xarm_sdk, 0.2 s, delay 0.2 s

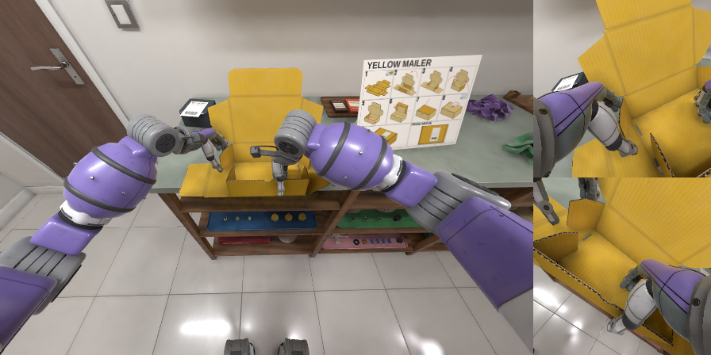R 496 -36 887, -28 -1 -96, 96 8 -28, 68, tips 15 2 124, 20 84 125, 4 86 124, -12 83 122. L 570 140 928, 6 -34 -94, -99 6 -9, 74, tips 15 -2 125, 20 -92 125, 4 -92 126, -12 -92 122. Base. Head 0 50. Camera 159 1 1317, 64 0 -77, 0 -100 0
right.set_servo_cartesian([496.0, -35.8, 887.0, -163.8, -0.5, 94.7])
right.set_gripper_position(598)
right.move_thumb(14.7, 2.5, 123.8)
right.move_index(20.2, 83.9, 124.9)
right.move_middle(3.9, 86.2, 124.5)
right.move_ring(-12.4, 83.0, 121.6)
left.set_servo_cartesian([569.9, 140.5, 928.0, -174.6, -19.8, -95.2])
left.set_gripper_position(659)
left.move_thumb(14.9, -2.1, 124.5)
left.move_index(19.6, -91.5, 125.1)
left.move_middle(3.9, -91.6, 125.7)
left.move_ring(-12.2, -91.9, 121.7)
base.move(0.0, 0.0, 0.0)
head.move(0.0, 50.1)

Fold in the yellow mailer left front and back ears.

right.set_servo_cartesian([493.1, -37.3, 876.6, -161.9, -0.2, 94.7])
right.set_gripper_position(596)
right.move_thumb(14.7, 5.1, 124.2)
right.move_index(20.6, 87.7, 125.3)
right.move_middle(4.1, 87.6, 124.9)
right.move_ring(-12.4, 82.8, 121.6)
left.set_servo_cartesian([578.9, 90.7, 918.7, -174.8, -19.9, -95.6])
left.set_gripper_position(655)
left.move_thumb(15.0, -2.1, 124.5)
left.move_index(21.3, -90.1, 125.2)
left.move_middle(4.0, -91.8, 125.8)
left.move_ring(-12.1, -92.1, 121.7)
